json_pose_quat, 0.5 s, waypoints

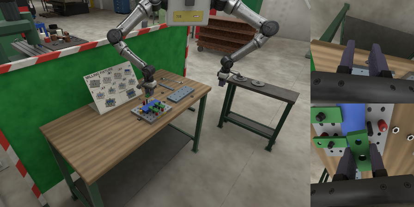R 345 -282 1026, 0 0 -100, -55 -83 0, 27. L 249 280 1040, 0 0 -100, 79 -62 0, 28. Base. Camera 1514 -259 1739, -82 1 -57, 2 100 -1
{"right": {"position": [0.345, -0.282, 1.026], "rotation": [0.001, -0.957, 0.289, 0.000], "gripper": 0.027}, "left": {"position": [0.249, 0.280, 1.040], "rotation": [0.001, -0.899, -0.439, 0.001], "gripper": 0.028}, "base": [0.000, 0.000, 0.000]}

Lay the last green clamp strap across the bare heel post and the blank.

{"right": {"position": [0.343, -0.292, 1.018], "rotation": [0.001, -0.777, 0.630, 0.000], "gripper": 0.000}, "left": {"position": [0.249, 0.279, 1.040], "rotation": [-0.002, -0.897, -0.441, 0.002]}}
